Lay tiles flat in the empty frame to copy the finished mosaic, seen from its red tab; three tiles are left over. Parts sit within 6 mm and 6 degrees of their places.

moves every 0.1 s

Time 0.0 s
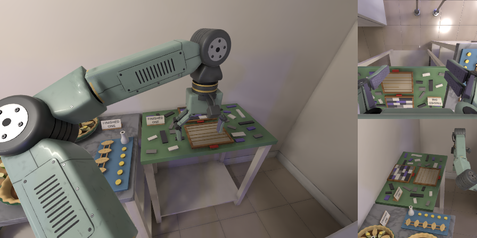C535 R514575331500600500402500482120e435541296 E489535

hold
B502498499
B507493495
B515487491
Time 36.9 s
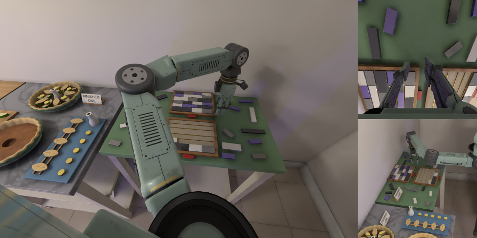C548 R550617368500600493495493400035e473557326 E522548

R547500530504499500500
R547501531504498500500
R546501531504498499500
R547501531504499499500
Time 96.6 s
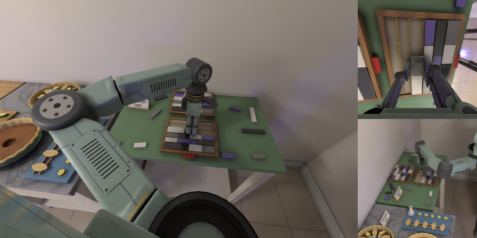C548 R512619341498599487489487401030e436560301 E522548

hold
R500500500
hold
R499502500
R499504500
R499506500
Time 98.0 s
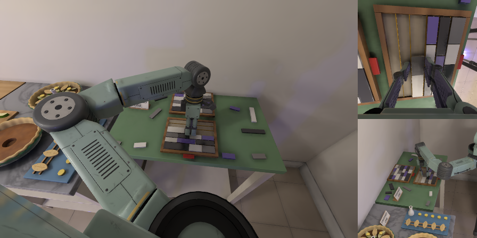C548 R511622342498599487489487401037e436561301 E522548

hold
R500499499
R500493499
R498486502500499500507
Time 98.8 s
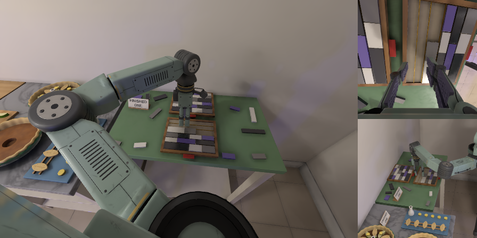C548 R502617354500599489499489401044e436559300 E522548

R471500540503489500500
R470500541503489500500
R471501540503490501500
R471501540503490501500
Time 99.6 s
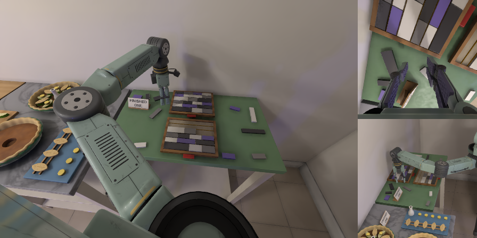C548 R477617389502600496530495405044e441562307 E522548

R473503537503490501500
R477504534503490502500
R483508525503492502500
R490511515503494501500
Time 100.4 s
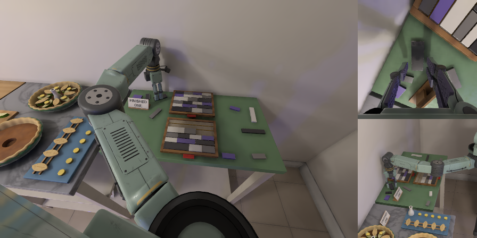C548 R468622402500600500544500410044e449565314 E522548

hold
hold
R501506500
R501511500500501500500
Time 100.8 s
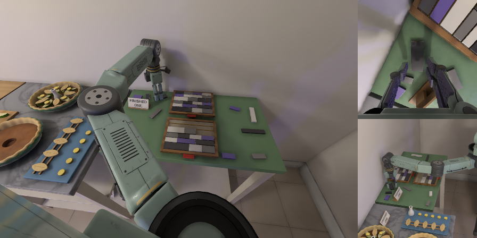C548 R468623402500600500544500410044e448566314 E522548

R501511500
R500505500
R500502500
hold
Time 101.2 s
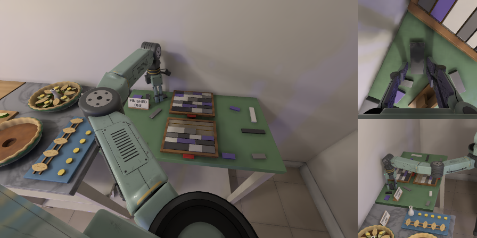C548 R468626402500600500544500410044e448567314 E522548

hold
hold
R500499500500500500480
hold
hold
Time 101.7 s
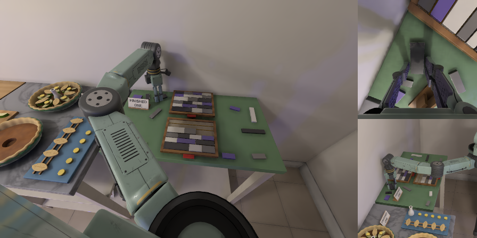C548 R468625402500600500544500410033e448567314 E522548

hold
hold
hold
R500495500500500500493
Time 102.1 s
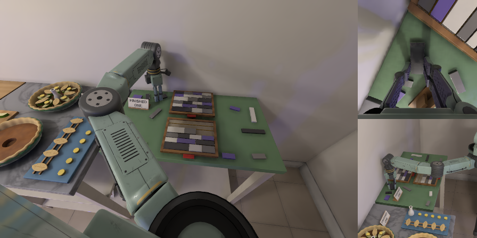C548 R468625402500600500544500410030e448567314 E522548

R500486500500500500504
R505478495500501499500
R514477485499504499500
R522482475498507500500
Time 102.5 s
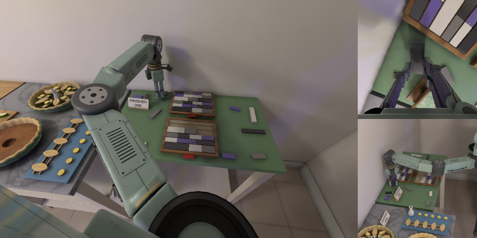C548 R472617398500600499540499408030e447563312 E522548

R529490467498508499500
R531498464498508499500
R533500463497509499500
R533500463497509499500
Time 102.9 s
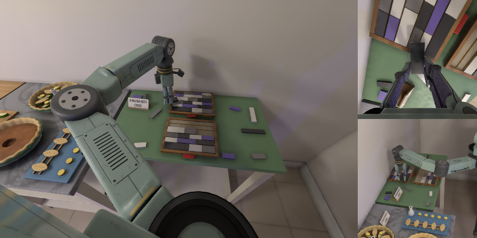C548 R485615383500600497528497404030e441560306 E522548

R533500463497509499500
R532500464497509499500
R533500463497510499500
R533501463497509499500
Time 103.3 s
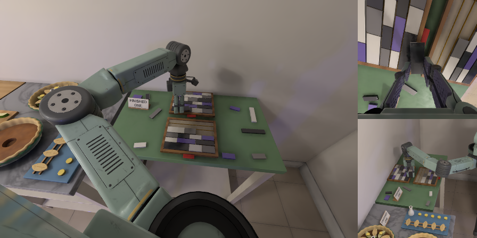C548 R499615367500600494514494401030e439559303 E522548

R533500463497509499500
R532500464497509499500
R533500463497509499500
R531501466497509499500
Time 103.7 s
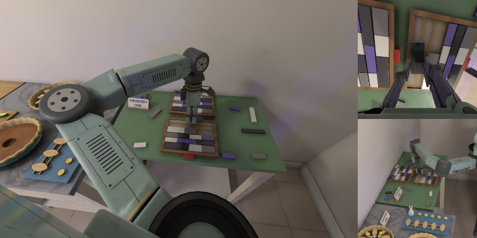C548 R513615351500600490501490400030e439558304 E522548

R530502467497509500500
R525504473498508500500
R518508480498506500500
R510509489498504499500
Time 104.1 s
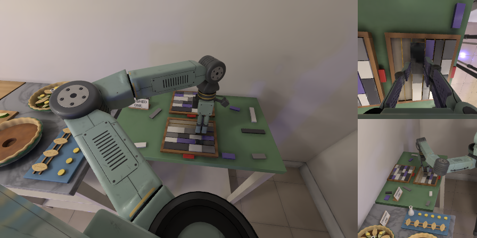C548 R522618340498599487490487401030e442558307 E522548

R504507495
R501503499
hold
hold
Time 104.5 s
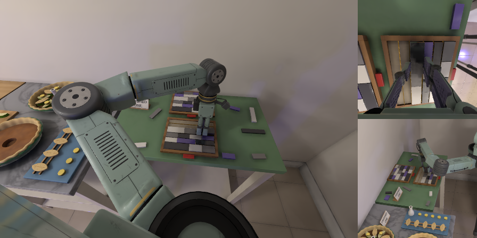C548 R523619340499599487489487401030e442559307 E522548

R500504501
R499507500500501500500
R499506500
R500503501
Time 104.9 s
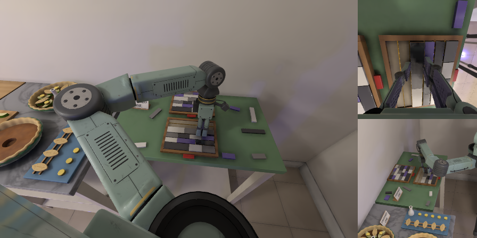C548 R523622340499599487488487402030e442560307 E522548

R500502501
hold
hold
R500500501
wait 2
R500500500501500500510
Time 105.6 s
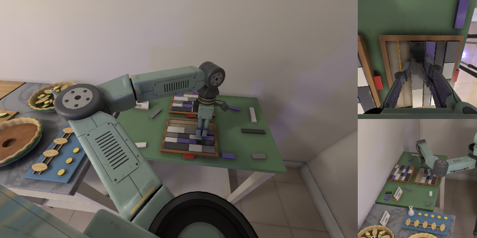C548 R523622340499599487489487402030e443560308 E522548

R500500500501500500507
hold
hold
R500496500
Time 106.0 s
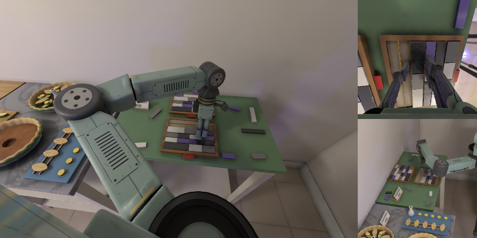C548 R523622340499599487489487401037e442560308 E522548

R500489500
R505486494
R515489483502500500500
R523495474503500500500
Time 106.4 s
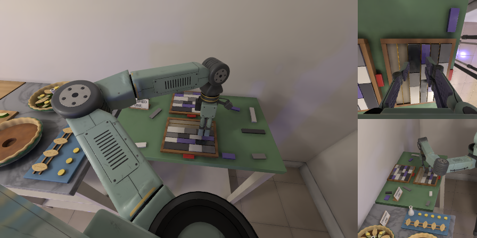C548 R526617337499599489489489401037e443557308 E522548

R526498470503500500500
R528499468504500499500
R528500467504500499500
R528501468504500499500
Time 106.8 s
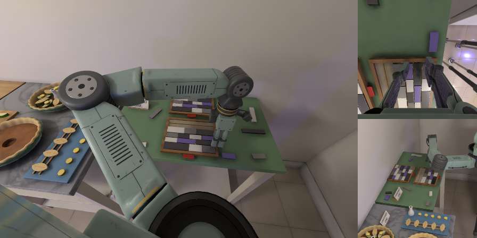C548 R537617323499600495489495401037e449553311 E522548

R525503472503500499500
R520506477503500499500
R515509483
R509510490501500500500
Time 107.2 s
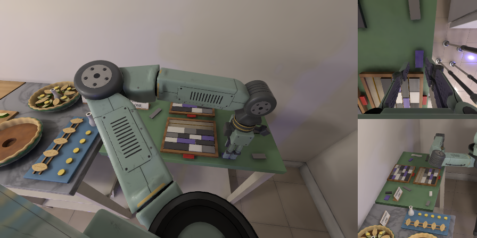C548 R546619313500600500489500401037e456550315 E522548

R504508496
hold
R499501500
hold
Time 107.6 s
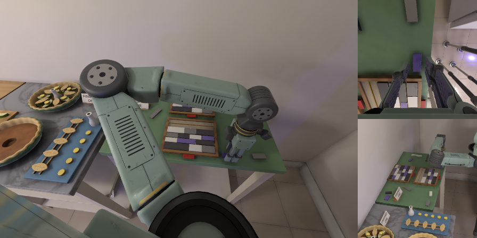C548 R547621312500600500489500401037e457550316 E522548

hold
hold
R500507500
R501512501
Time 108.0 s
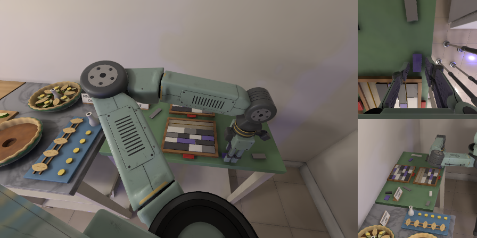C548 R547623312500600500489500401037e457551316 E522548

R501510500
R500505500
R500502500
hold
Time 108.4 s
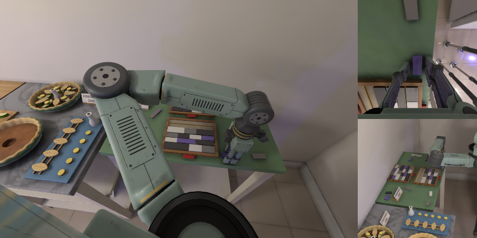C548 R547625312500600500489500401037e458552317 E522548

hold
hold
R500500500500500500478
hold
hold
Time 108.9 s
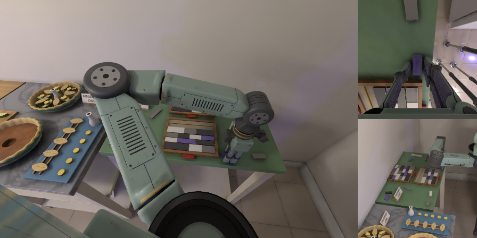C548 R547626312500600500489500401028e458552317 E522548

hold
hold
hold
R500494500
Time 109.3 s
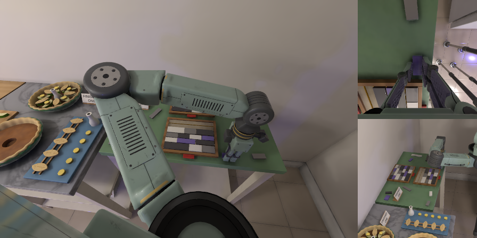C548 R547625312500600500489500401021e458552317 E522548

R500485500500500500493
R493479505500500500504
R481478513498500500500
R469483521497500500500
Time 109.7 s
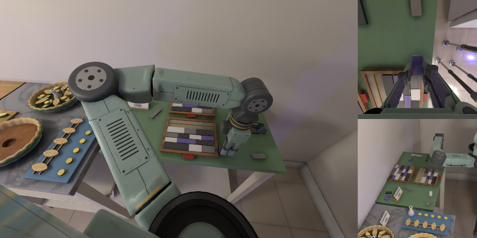C548 R542617316500600498489498401021e453550313 E522548

R462492527496500500500
R459498530496500501500
R458500530497500501500
R457500530497500501500
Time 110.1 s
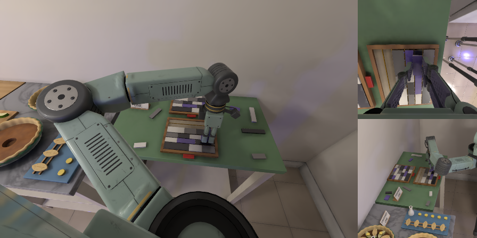C548 R524615328500600493489493401021e440555304 E522548

R456500531496500501500
R457501530496500502500
R457501530497500502500
R458501530497500501500
